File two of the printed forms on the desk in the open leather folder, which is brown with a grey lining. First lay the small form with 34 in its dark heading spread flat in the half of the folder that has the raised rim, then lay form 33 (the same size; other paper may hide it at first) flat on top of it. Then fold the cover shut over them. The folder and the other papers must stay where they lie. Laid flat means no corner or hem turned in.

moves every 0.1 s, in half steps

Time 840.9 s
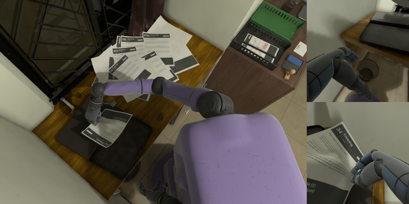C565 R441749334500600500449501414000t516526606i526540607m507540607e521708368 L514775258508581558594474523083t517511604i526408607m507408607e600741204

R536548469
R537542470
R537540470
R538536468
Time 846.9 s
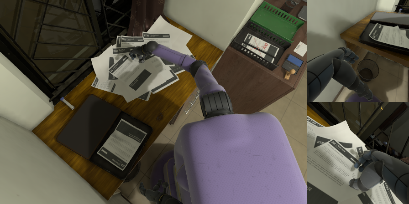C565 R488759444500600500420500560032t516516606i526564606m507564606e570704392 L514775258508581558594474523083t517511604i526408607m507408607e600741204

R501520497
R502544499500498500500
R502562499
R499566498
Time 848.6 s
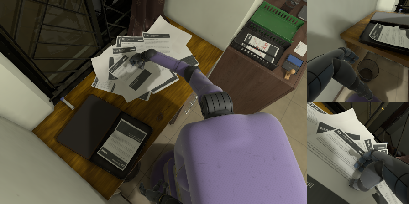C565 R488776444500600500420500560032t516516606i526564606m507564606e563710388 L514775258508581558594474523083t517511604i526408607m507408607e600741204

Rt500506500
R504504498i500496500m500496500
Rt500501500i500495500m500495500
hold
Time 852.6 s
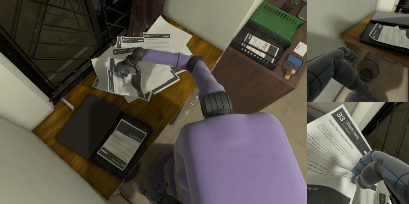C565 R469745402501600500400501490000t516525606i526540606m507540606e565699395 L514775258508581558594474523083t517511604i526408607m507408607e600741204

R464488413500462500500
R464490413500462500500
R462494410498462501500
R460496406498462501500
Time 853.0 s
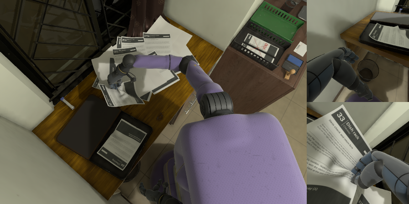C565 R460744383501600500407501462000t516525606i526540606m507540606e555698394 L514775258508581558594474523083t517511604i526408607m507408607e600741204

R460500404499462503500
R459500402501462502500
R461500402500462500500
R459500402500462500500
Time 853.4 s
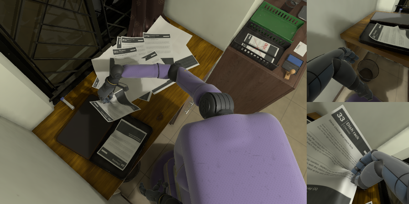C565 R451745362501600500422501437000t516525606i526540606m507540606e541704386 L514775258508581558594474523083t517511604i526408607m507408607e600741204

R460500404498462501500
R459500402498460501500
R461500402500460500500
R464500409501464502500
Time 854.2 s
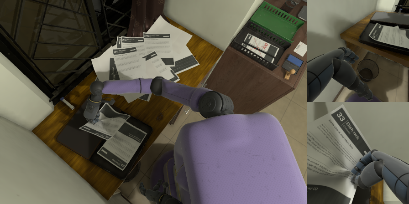C565 R439746336500600500449500414000t516525606i526540606m507540606e520707368 L514775258508581558594474523083t517511604i526408607m507408607e601741204

hold
hold
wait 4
R506500495
R521516484
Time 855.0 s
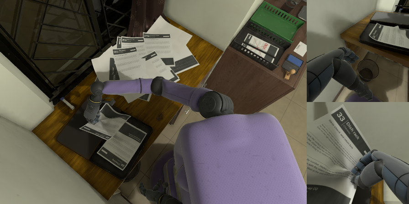C565 R440747336500600500449500414000t516525606i526540606m507540606e520707368 L514775258508581558594474523083t517511604i526408607m507408607e600741204

R536534473
R543540468498502501500
R542538466
R540538467500500500500
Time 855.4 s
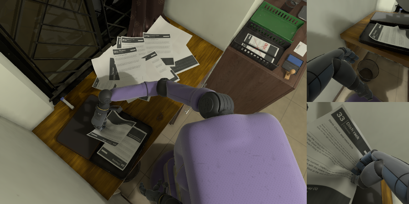C565 R448756329500600500448499414000t516525606i526540606m507540606e527713370 L514775258508581558594474523083t517511604i526408607m507408607e600741204

R538536468
R536534469
R535532469
R531530471
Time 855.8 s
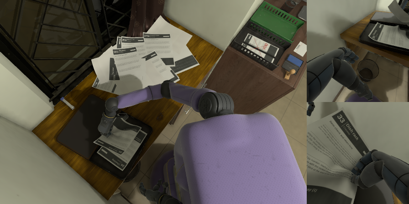C565 R455764322500600500448500414000t516525606i526540606m507540606e532717369 L514775258508581558594474523083t517511604i526408607m507408607e600741204

R526528475
R522524479
R519522483
R515520485
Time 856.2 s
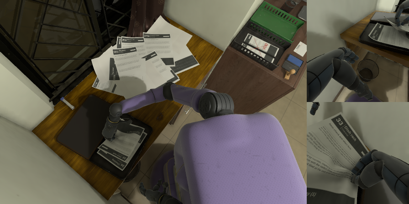C565 R460769318500600499448500414000t516525606i526540606m507540606e536720368 L514775258508581558594474523083t517511604i526408607m507408607e600741204

R512520488
R508510494
hold
hold
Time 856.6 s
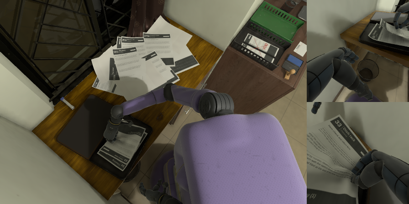C565 R461772317500600500449500414000t516525606i526540606m507540606e537721367 L514775258508581558594474523083t517511604i526408607m507408607e600741204

R502498499
hold
Rt501505499i500499499m500500499
Rt501500500i500508501m500509501
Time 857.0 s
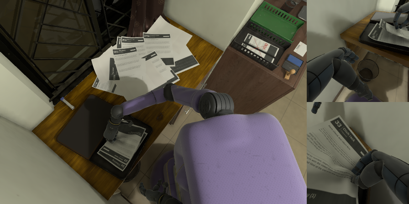C565 R461772317500600500449500414000t516525606i526541606m507541606e537721367 L514775258508581558594474523083t517511604i526408607m507408607e600741204

Rt500494500i500515500m500517501
Rt500491500i500517500m500521501
Rt500492500i500517499m500514499
Ri500510499m500510499
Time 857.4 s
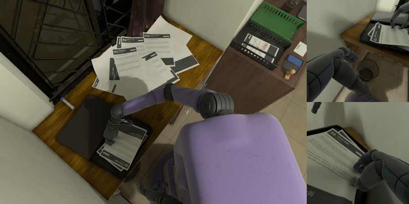C565 R461772317500600499449500414027t516518606i526561607m507561607e537721367 L514775258508581558594474523083t517511604i526408607m507408607e600741204

hold
hold
hold
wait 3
R502464499
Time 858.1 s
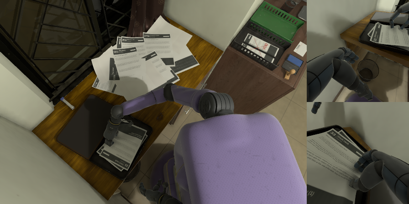C565 R461772317500600499449500414032t517516606i526564606m507564606e537721367 L514775258508581558594474523083t517511604i526408607m507408607e600741204

R502436504500504500500
R499438513496516500500
R496456521490532498500
R494470531487546495500
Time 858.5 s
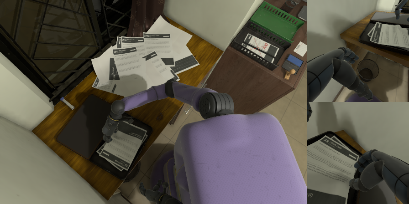C565 R460761319500600497441498419032t517516606i526564606m507564606e538719372 L514775258508581558594474523083t517511604i526408607m507408607e600741204

R492480536485552496500
R491486539485554496500
R492488541485556496500
R494486540485556496500
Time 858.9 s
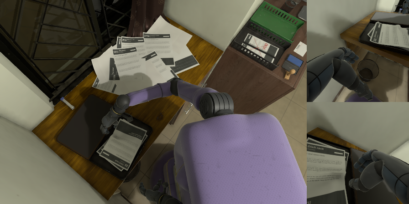C565 R458757328500599484412493453032t517516606i526564606m507564606e546720375 L514775258508581558594474523083t517511604i526408607m507408607e600741204

R493486538485556496500
R493486538485556496500
R493486538485556496500e523526479
R493486538485556496500
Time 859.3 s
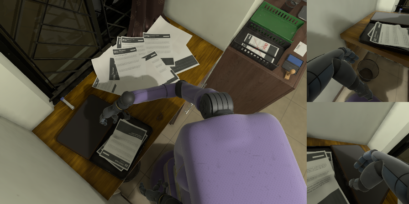C565 R456755337494596474400493494032t517516606i526564606m507564606e552724372 L514775258508581558594474523083t517511604i526408607m507408607e600741204

R493488538485556496500
R493486538485556496500
R496488539485554496500
R494490540483552490500
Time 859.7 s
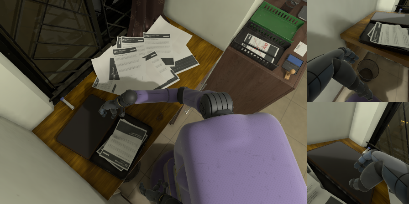C565 R454752346485593467407498536032t517516606i526564606m507564606e554729366 L514775258508581558594474523083t517511604i526408607m507408607e600741204

R492494541478550486500
R491498543474546481500
R491502543471542478500
R491504543470542476500
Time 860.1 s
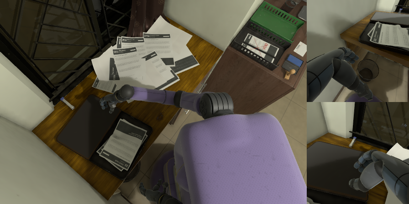C565 R452753355484588455426520565032t517516606i526564606m507564606e549730362 L514775258508581558594474523083t517511604i526408607m507408607e600741204

R493504543470542476500
R494502544470542476500
R494502544470542476500
R494504544470542476500
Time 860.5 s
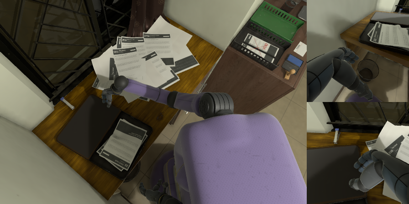C565 R450754365482578440455548576032t517516606i526564606m507564606e541728360 L514775258508581558594474523083t517511604i526408607m507408607e600741204

R494504544471542478500
R494502544471542478500
R493502543470542476500
R494506540470542476500
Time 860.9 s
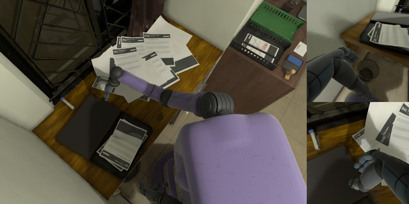C565 R448755374474567430490570571032t517516606i526564606m507564606e531723360 L514775258508581558594474523083t517511604i526408607m507408607e600741204

R494512536471542478500
R496526521477534482500
R498538510483526486500
R500548500486520489500
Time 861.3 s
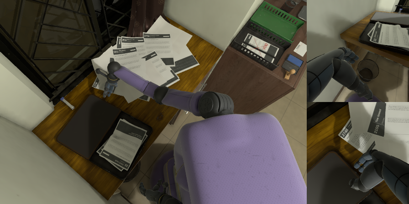C565 R446760380465558427515581557032t517516606i526564606m507564606e525718361 L514775258508581558594474523083t517511604i526408607m507408607e600741204

R500550496487518490500
R502532495493512494500
hold
R503498497500500500500
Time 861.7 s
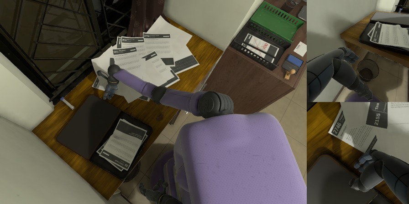C565 R446769379460555427526584548032t517516606i526564606m507564606e522716360 L514775258508581558594474523083t517511604i526408607m507408607e600741204

hold
R502496499
R502496499
R500498496
R499502492
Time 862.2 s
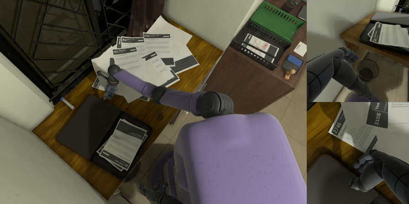C565 R445769379460554426526584548032t517516606i526564606m507564606e522716360 L514775258508581558594474523083t517511604i526408607m507408607e600741204

R497504493
R497504493
R499504494
R500506496
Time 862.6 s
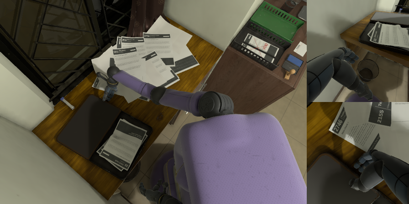C565 R445771378460554426526584548032t517516606i526564606m507564606e521716360 L514775258508581558594474523083t517511604i526408607m507408607e600741204

R501506497
R502506499
R504506498
R502504499
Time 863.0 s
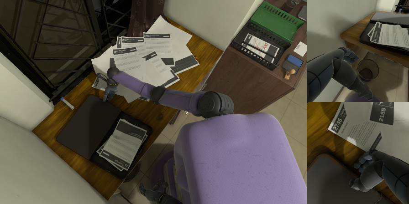C565 R444772378460554426526584548032t517516606i526564606m507564606e521715359 L514775258508581558594474523083t517511604i526408607m507408607e600741204

R504496498
hold
hold
hold
hold
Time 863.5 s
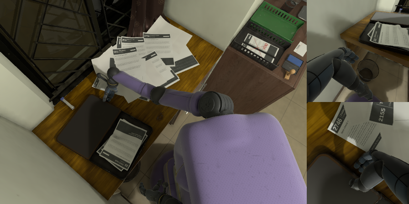C565 R444772378460555426526584548032t517516606i526564606m507564606e521715359 L514775258508581558594474523083t517511604i526408607m507408607e600741204

R501496497
R499496494
R493494479
R487494466
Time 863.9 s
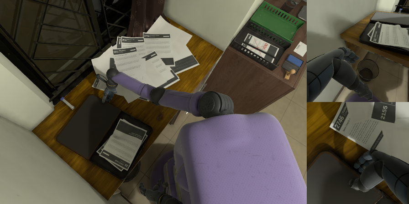C565 R443772375460554426526584548032t517516606i526564606m507564606e520716359 L514775258508581558594474523083t517511604i526408607m507408607e600741204

R485494465
R488494473501500502500
R495492483502498505500
R501486493505492511500
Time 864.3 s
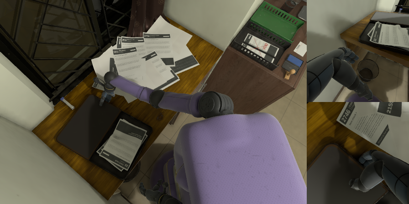C565 R441772370460555427524584549032t517516606i526565606m507565606e520717355 L514775258508581558594474523083t517511604i526408607m507408607e600741204

R505474496511486519500
R506466493513482525500
R509462491515480528500
R510458489516478530500i500499500
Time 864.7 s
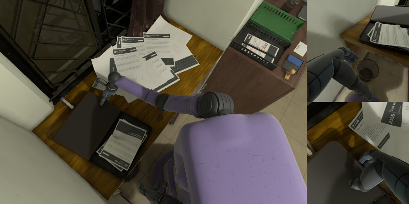C565 R442765369460555427500580560033t517516606i526565606m507565606e527724354 L514775258508581558594474523083t517511604i526408607m507408607e600741204

R512458488515478528500
R516460486515480528500i500498500
R518462487515480528500
R520462487515478528500
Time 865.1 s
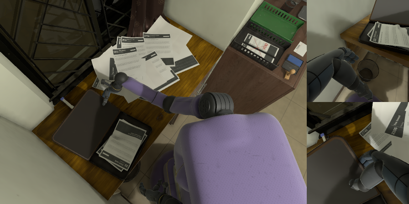C565 R444758367460555427477572566033t517516606i526565606m507565606e537729354 L514775258508581558594474523083t517511604i526408607m507408607e600741204

R525464487517478528500
R527466486520478526500
R528468483522478525500i500498500m500499500
R529470481519478524500
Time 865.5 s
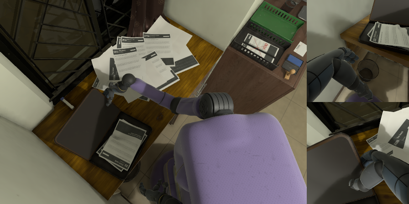C565 R450751364461558429450552570032t517516606i526564607m507564607e547733354 L514775258508581558594474523083t517511604i526408607m507408607e600741204

R531474482519478524500
R531474482521478523500i500499500
R531474482521476523500
R531472482521476523500m500499500
